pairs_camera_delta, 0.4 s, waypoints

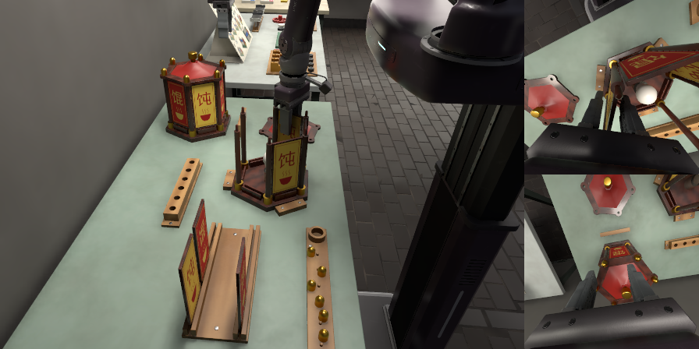R -111 -435 1143, -2 80 60, -9 59 -80, 55. L 75 -129 1018, -1 80 60, -62 46 -64, 32. Base. Camera 646, 1 -81 -59

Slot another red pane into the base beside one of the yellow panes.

R: position x=+0 y=+0 z=+0 | L: position x=+0 y=-13 z=-9 rotation rx=+0.1 ry=+0.1 rz=+0.1 | base forward=+0 left=+0 turn_left=+0.0
